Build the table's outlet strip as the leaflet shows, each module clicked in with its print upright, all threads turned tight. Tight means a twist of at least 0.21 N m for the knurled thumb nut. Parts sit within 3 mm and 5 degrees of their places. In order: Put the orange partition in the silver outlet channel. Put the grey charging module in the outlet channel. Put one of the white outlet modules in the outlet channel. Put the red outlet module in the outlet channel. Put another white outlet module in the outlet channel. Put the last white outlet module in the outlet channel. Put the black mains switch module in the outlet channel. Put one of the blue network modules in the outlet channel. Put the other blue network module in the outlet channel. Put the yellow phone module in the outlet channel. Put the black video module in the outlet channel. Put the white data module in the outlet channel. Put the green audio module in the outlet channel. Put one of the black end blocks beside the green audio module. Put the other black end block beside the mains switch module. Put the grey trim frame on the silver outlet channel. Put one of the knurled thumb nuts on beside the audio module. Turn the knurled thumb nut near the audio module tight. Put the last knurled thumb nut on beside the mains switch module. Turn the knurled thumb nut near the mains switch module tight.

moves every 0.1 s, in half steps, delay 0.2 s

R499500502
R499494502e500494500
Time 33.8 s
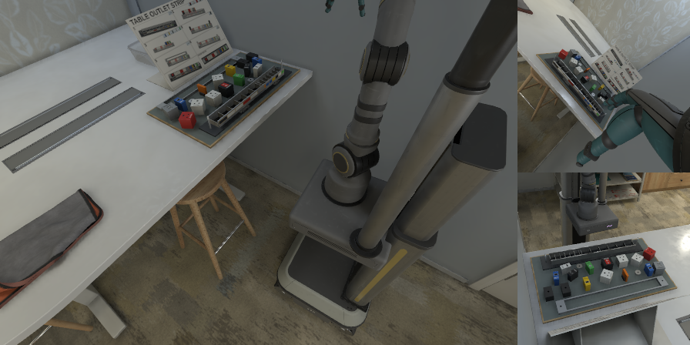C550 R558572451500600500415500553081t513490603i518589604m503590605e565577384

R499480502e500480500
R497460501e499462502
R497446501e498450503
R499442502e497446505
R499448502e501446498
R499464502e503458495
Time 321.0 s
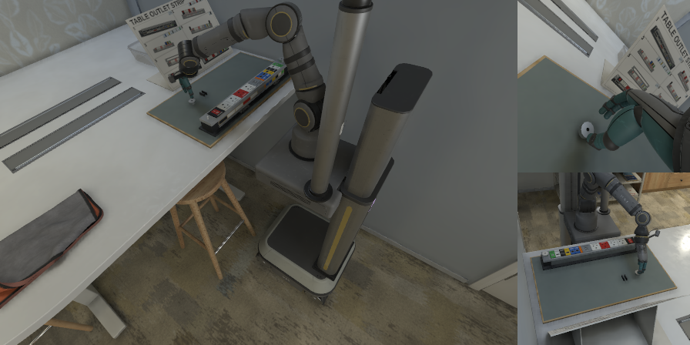C550 R423642468500600500445500584039t513514604i517565605m503565605e514572435

R502520501
hold
hold
hold
Rt500503500i500497500m500497500
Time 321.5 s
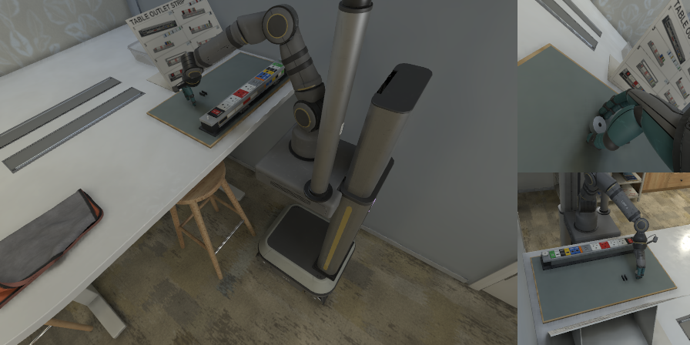C550 R423650468500600500445500584039t513514604i517565605m503565605e512573436

Rt500505500i500495500m500495500
Ri500495500
Rt500504500i500495500m500495500
Rt500503500i500495500m500495500
Rt500503500i500495500m500495500
Rt500503500i500495500m500495500
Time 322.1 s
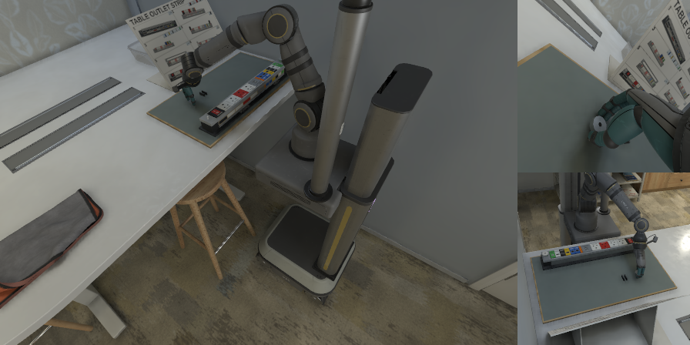C550 R423650468500600500445500584029t513518604i517560605m504560605e512573436

Rt500504500i500495500m500495500
Rt500499500i500499500m500495500
Rt500505499i500496499m500499499
Rt501512497i500492497m500498498
Rt501516496i500491497m500498498
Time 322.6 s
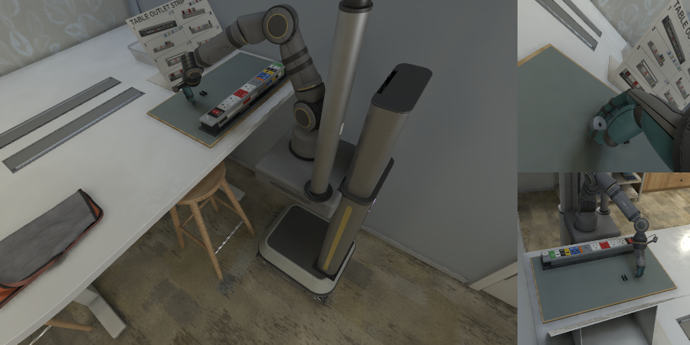C550 R423650468500600500445500584022t513520605i517555606m503554606e512573436

R501498503
R501484503i499491498m500495499
R499462502i499491497
R500432500t501514496i499490497
R504410498500498500500t501515496
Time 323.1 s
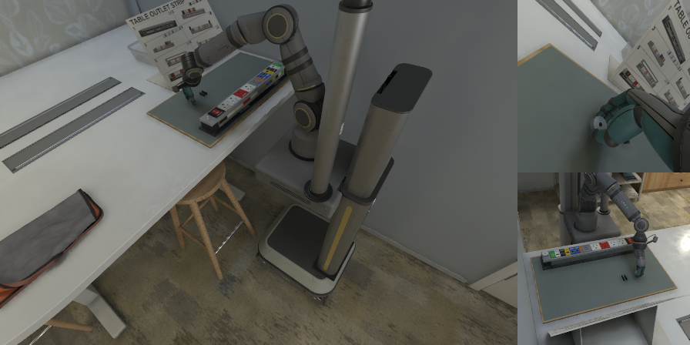C550 R423650469500600500445500584020t513522604i518554605m503555605e512573436

R514412480500490500500
R528428456500478500500m501495498
R547456421498462499500t501516496
R564478391498450499500
R575496372498440499500
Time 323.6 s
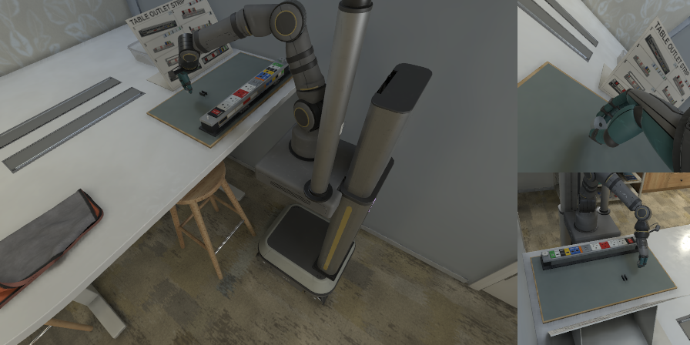C550 R425634466500600500441500581020t513522604i517553605m503554605e518569431

R581502366501436498500
R579502370500438500500
R572498378500440500500
R558500402497452501500
R542506429498464499500
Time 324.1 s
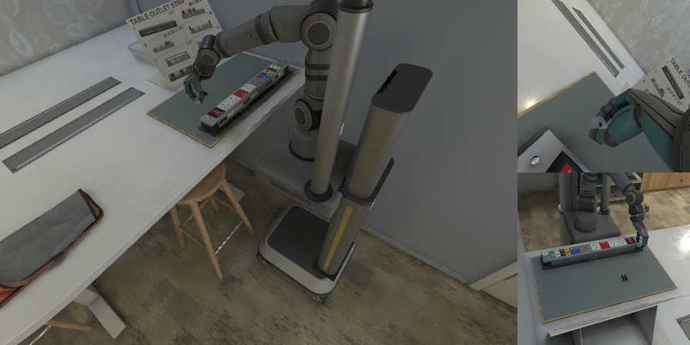C550 R440632441500600501414500551020t513522604i517553605m504554605e535564406

R524508463
hold
R502500497498498499500
R499500502
hold
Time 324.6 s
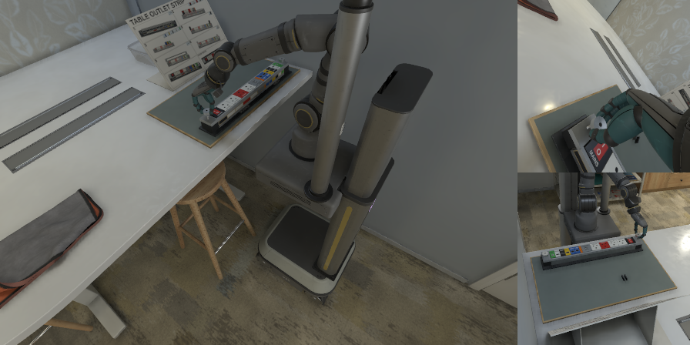C550 R448633426500600501404499529020t513522604i517553605m504554605e547566399

R501500503498500499500
hold
hold
hold
hold
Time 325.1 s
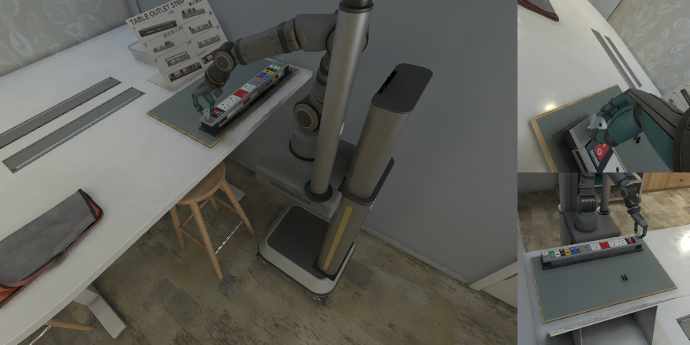C550 R448633426500600500404500529020t513522604i517553605m504554605e547566399

R497502501
R496504500
R496508500
R499510502
R501512503
R501512503
R499512502
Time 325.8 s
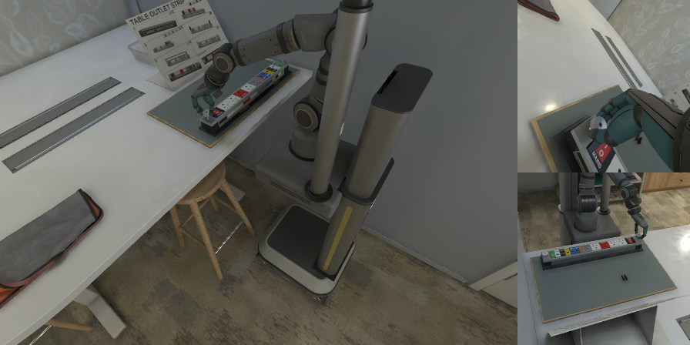C550 R448634426500600500404500529020t513522604i517553605m504554605e546566400

R499514502
hold
Rt502516496m500494498
hold
hold
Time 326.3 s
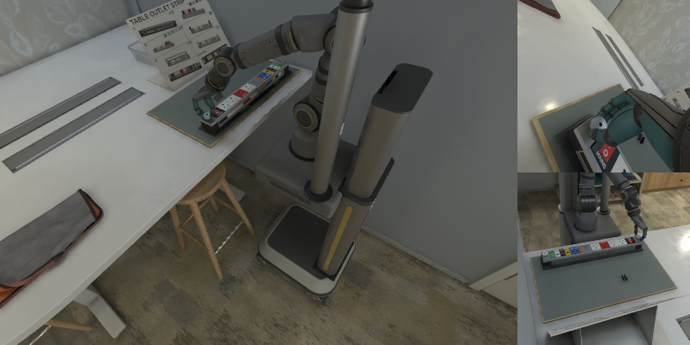C550 R448636426500600500404500529019t513522604i517553605m504554605e545566400

Rt501508498i500495499m500497499
Rt499500500i500499500m501500500
Rt500499500i500501500m500501500
Rt500499500i500502500m500502500
Rt500498500i500502500m500502500
Rt500497500i500503500m500503500
R501500503t500496500i500504500m500504500
Rt500498500i500504500
hold
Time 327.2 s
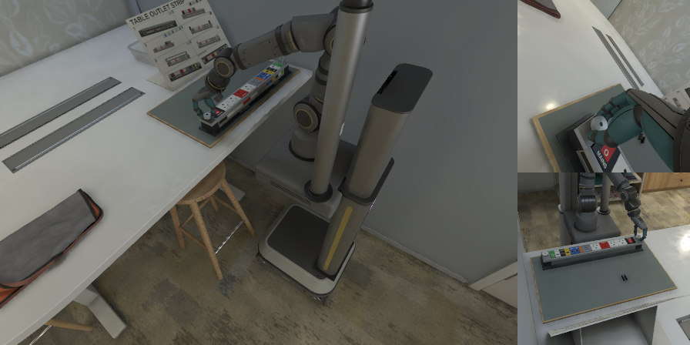C550 R448637426500600500404500529027t513518605i518557606m504558605e545566400

Rt500501500
R496498491
R492498470
R499496455
R514498453
R526498480
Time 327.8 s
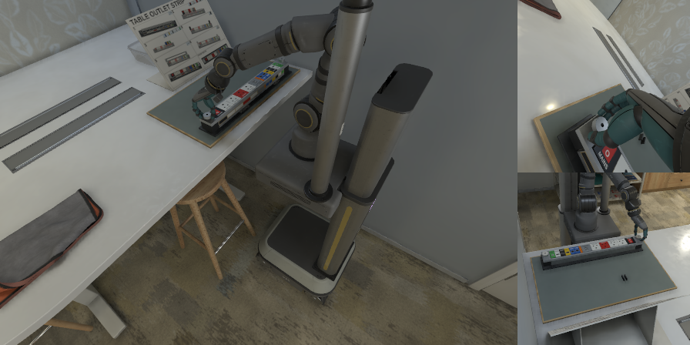C550 R447637424500600500404500529030t513518605i518561606m504560605e545566400

R524500526
R522498566
R528500586
R515502585
R476502560i499495499m498492498
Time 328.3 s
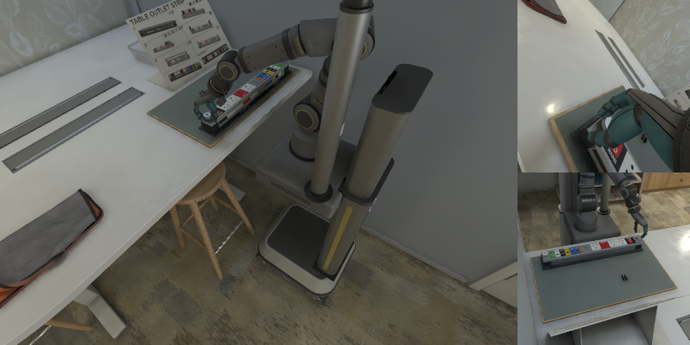C550 R450636421499600500404499529033t513518605i518561606m506566606e549567398

R448500518i499491499
R449500480i500498499m500499500
R469500454m500501500
R476500442i500501500
R491498437t505502500
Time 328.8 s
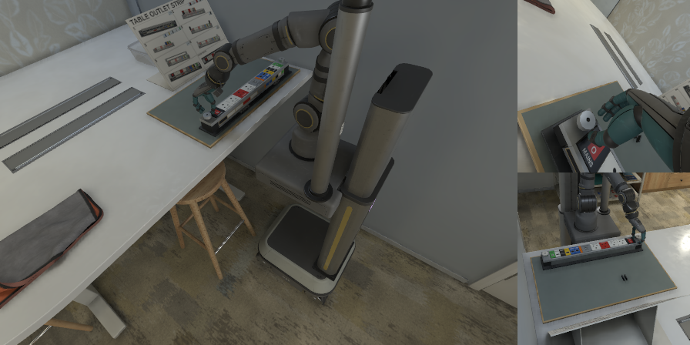C550 R446636431501600500404501529030t512518605i518560605m503560605e543565404

R523500437t508507500
R548500466t507509499
R547500514t502503500
R535498560t499500500
R531500585m500499500
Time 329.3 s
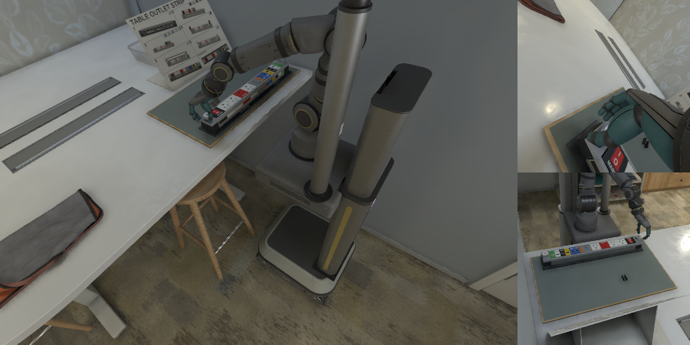C550 R448636419500600500404500529030t514518604i518561605m503561605e547566399

R515502585m499493499
R476502560m499491499
R448500518i499491499m500497500
R449500480i500497500m499500500
R469500454i500499500m500501500
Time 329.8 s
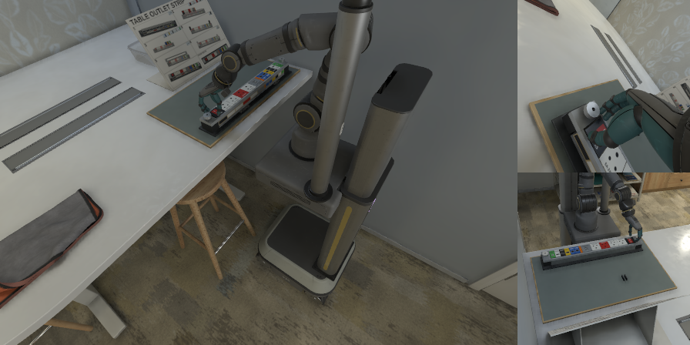C550 R452636431500600500404500529031t513518604i518563605m504561605e548566402

R476500442i500501500m500501500
R491498437t505502500e504506477
R521500436t509507500
R548500466t507509500
R549500515t502503500
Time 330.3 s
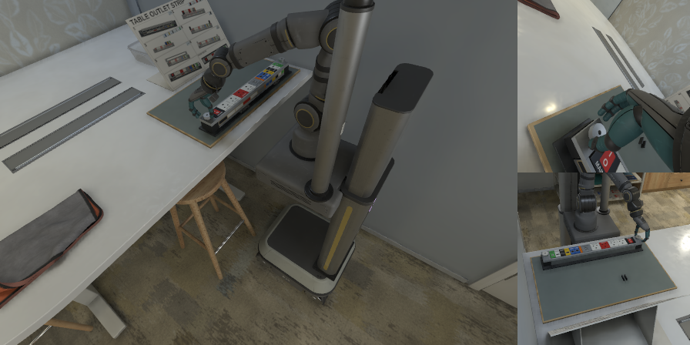C550 R444636424500600500404500529036t509511605i518560605m503560605e543565403

R536498561t499500500
R531500585
R515502585
R476502560m499491498
R448500518i499491499m500498499
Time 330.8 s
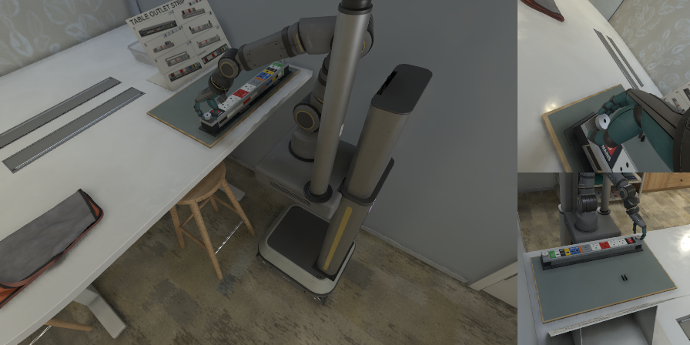C550 R451636425499600500404499528036t514519604i519566606m504567607e550567400

R449500480i500497500
R469500454i500499500m500501500
R476500442i500501500
R489500436
R521500436t508507500
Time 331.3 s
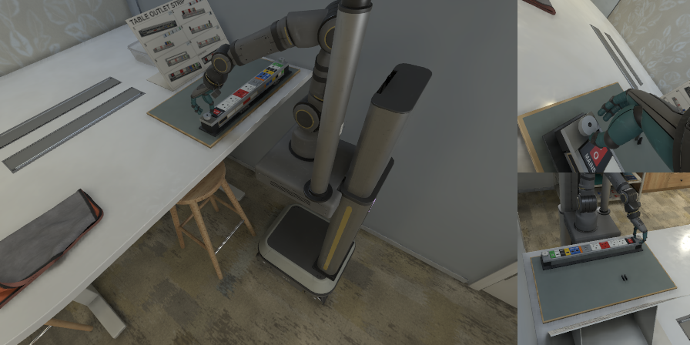C550 R446636429501600500404501529031t508516604i518560605m503560605e543565404

R548500466t506509499
R549498515t501503500
R535498560t499500500
R531500585m500499500
R515502585
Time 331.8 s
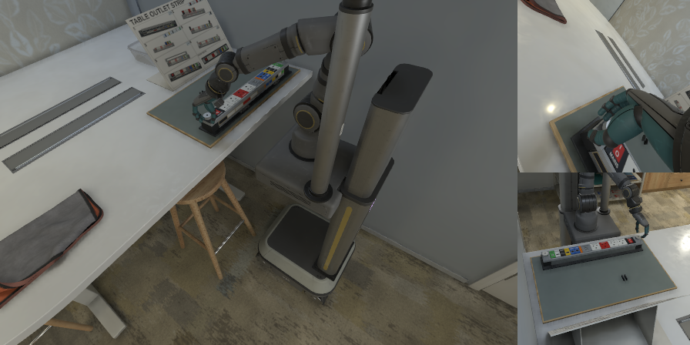C550 R450636419500600500404499529029t514519604i518561605m504561605e549567399

R476502560m499491499
R448500518i498491500m500498500
R449500480i499497500
R469500454i500499500m500501500
R476500442
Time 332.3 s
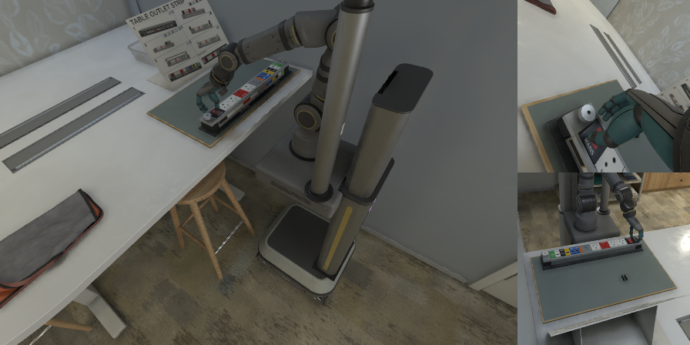C550 R449636432500600500404500529030t513518604i518561605m504560605e545565405

R491498437
R521500436t509507500
R548500466t507509500
R547500514t502503500
R535498560t499500500
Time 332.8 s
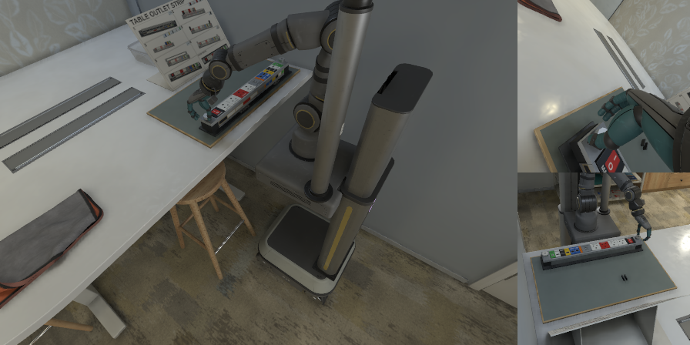C550 R445636421500600500404500529032t512516605i518560605m504560605e544565403

R531500585
R515502585
R476502560m499491498
R448500518i499491499m500497499
R449500480i500498500m500499500
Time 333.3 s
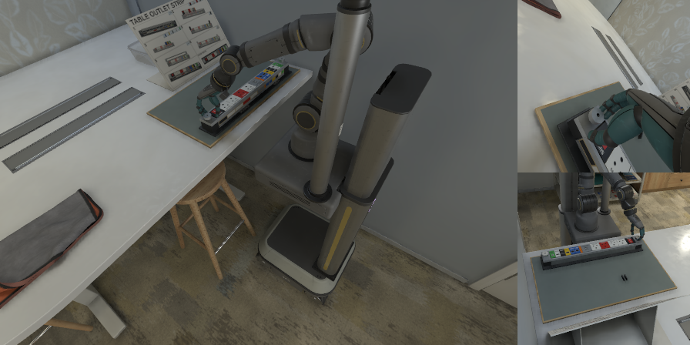C550 R452636429500600500404500529034t513518604i519568606m504562606e551566402

R469500454m500501500
R476500442i500501500
R483498446m500501500
R503500460t508507500
R522502490t506509499
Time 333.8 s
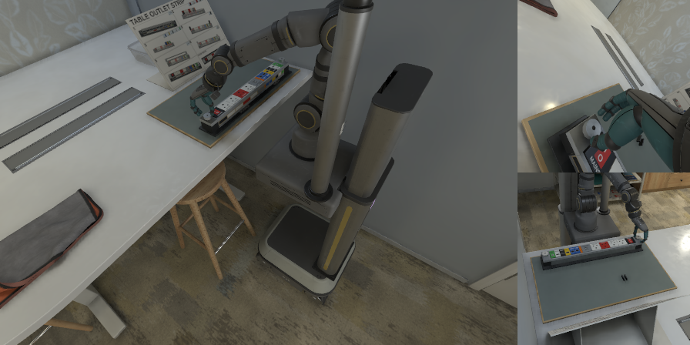C550 R445636427501600500404501529035t506512604i518560605m504560605e543565405

R531504523t502503500
R520504537t499500500
R510504531
hold
R501500505
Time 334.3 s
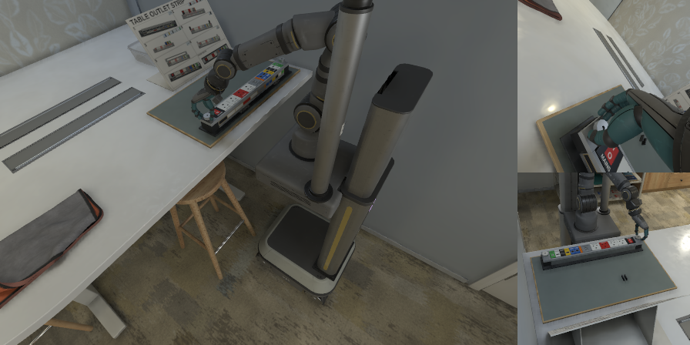C550 R447637424500600500404500529029t514519604i518561605m504561605e546565404

hold
hold
hold
R499500497
R494498478
R492496458
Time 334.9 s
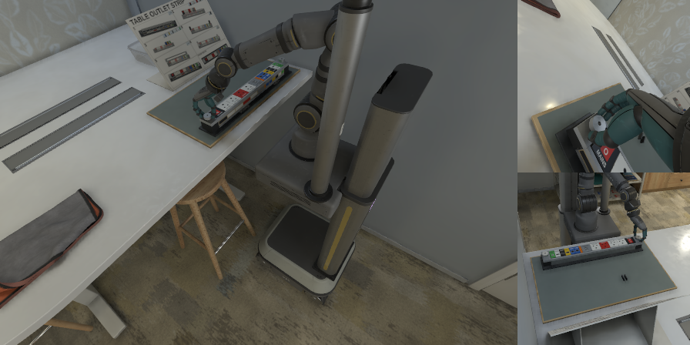C550 R448637426500600500404500529030t513518604i518561605m504561605e546565404

R504494449
R521496461
R527498502
R524500546
R524500577
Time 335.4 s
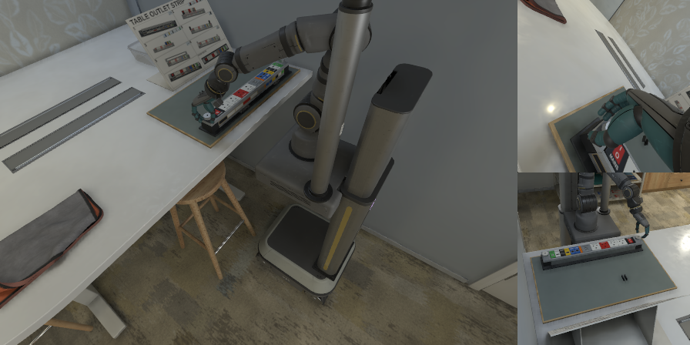C550 R449636418500600500404500529030t513518604i518561605m504561605e548566402

R526502590m499498500
R494502569m498491499
R455500534i498491499m499494499
R443500499m499499500
R464500481i500499500
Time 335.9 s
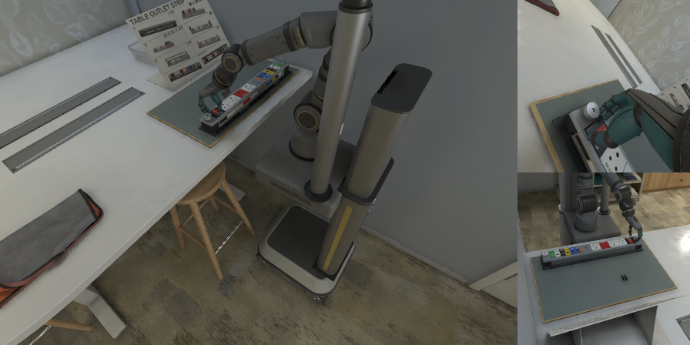C550 R452636431500600500404500529031t513518604i518563605m504561605e550566404

R490500473
R494498466t504503500
R483500469t505504500
R482500471t507506500
R510500467t507508500
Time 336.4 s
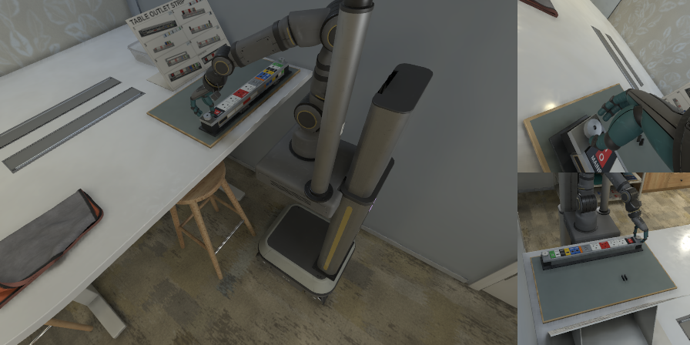C550 R446636427500600500404500529035t508513604i518561605m503560605e544565406

R542500460t506510499
R547500474t502506499
R529498498t499500500
R508500526t497498500
R506500541
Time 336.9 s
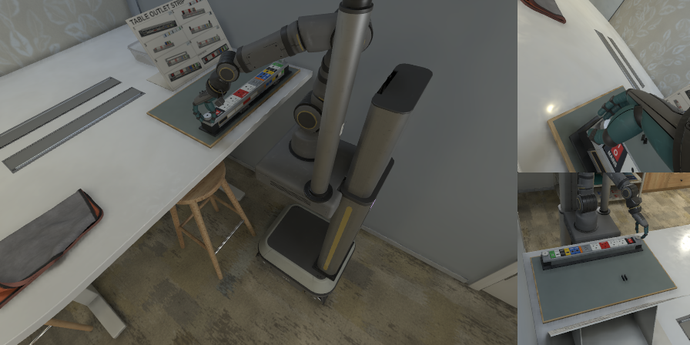C550 R450636420500600500404499529029t515521604i518561605m503564606e549566402

R513500549m499494498
R519500551m499492498
R524500542m499490498
R521500531i498494499m500493498
R484500523500500500500i498491499m500499500
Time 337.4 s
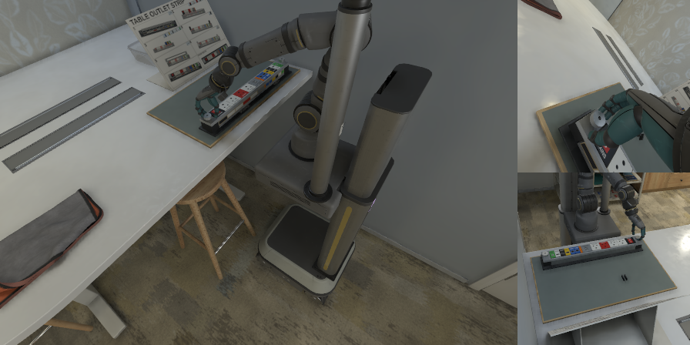C550 R451636427500600500404500529033t513518604i519567606m503561605e550566404

R447502515i499490499m500502501
R442502503i500491499m500503501
R467502490i500498500
R491498476i500502500
R494498466t503503500m500501500
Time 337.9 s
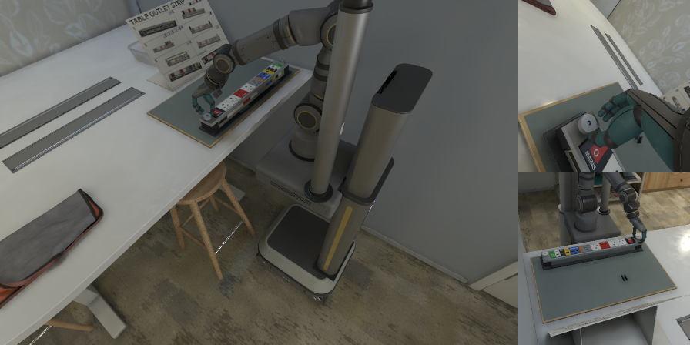C550 R446637430500600500404500529030t511516604i517557605m503559605e544565407

R484500468t506503500
R483500469t509505500
R511500465t510508500
R542500460t510511500
R547500474t503506500
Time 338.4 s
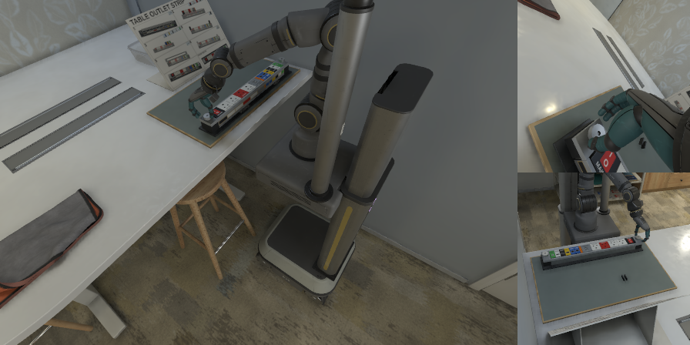C550 R444636424500600500404500529036t510511605i517560605m503561605e543565406

R528498500t498500500
R508500526
R503500541t497498500m500495499
R513500549m499495499
R520500553m499493498
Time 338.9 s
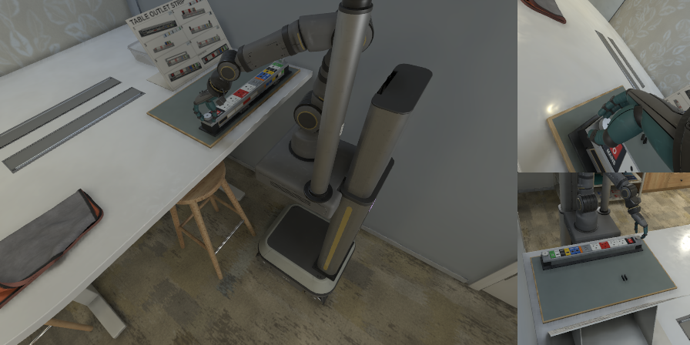C550 R450636421499600500404499528031t514519604i517560605m505565606e550566403

R526502543m499491498
R520502533m500492498
R484500523i499491500m500499500
R449500516i499489500m500502501
R444500504i500492499
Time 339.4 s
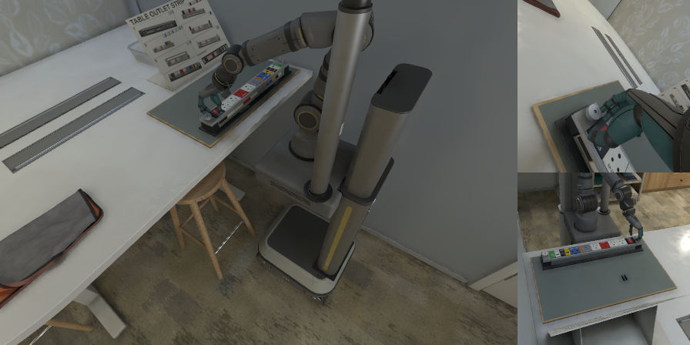C550 R453636429499600500404500529031t513518604i518566605m504558604e551566404

R467500490i500499500
R489500475i500502500m500501500
R491500467i500504500
R483500469t504504500
R482500471t507506500
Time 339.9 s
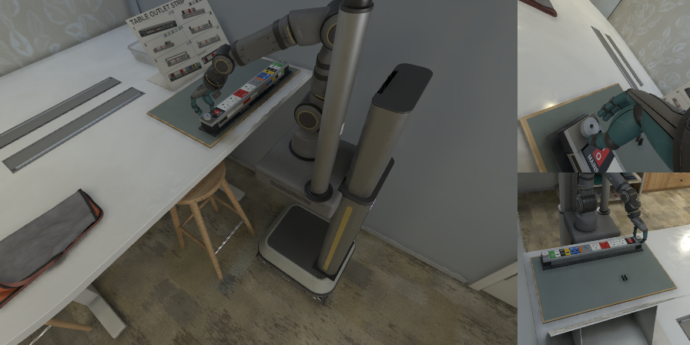C550 R446636428500600500404500529033t508515604i517559605m504560605e544565407

R511500462t511509500
R542500453t515511500
R545502471t511512499
R528500500t501502500
R507500527t497498500
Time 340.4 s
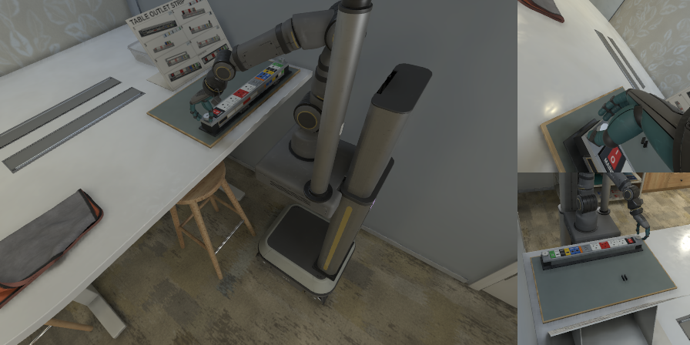C550 R448636420500600500404500529029t515519604i517561605m504561605e546565405

R506500541t495496500m499495499
R513500549t497497500m499494499
R520500549
R524500542m499491498
R521500531i499494500m500492498
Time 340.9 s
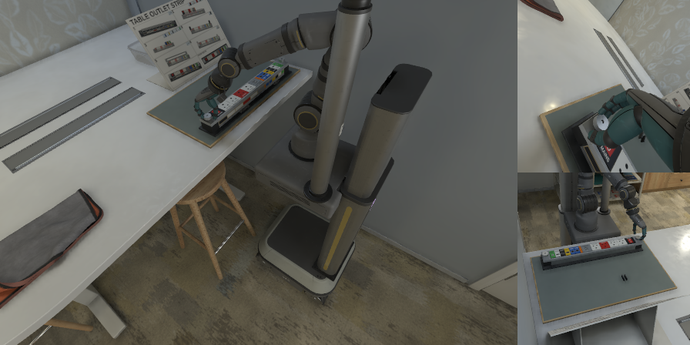C550 R450636425499600500404499528034t513518604i518564605m503565606e550566404

R484500523i499491500m500499500
R447500515i500489499m500502500
R444500504i500492499m500503501
R467500490i500499499
R491500476i500502500
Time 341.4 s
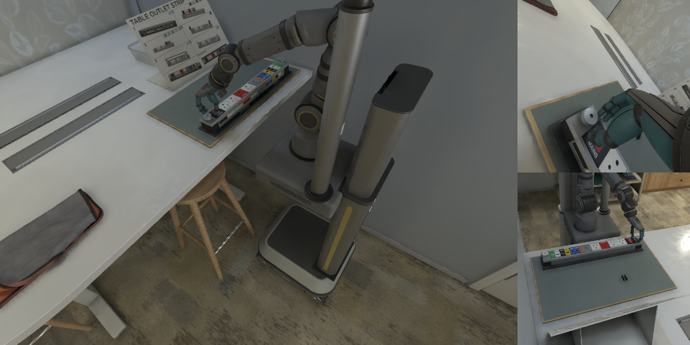C550 R448636430500600500404500529028t513518604i518559605m503559605e548565406

R493500468t502504500i500503500
R484500468t504505500
R476500474t506506500
R479500481t509509500
Rt512512500
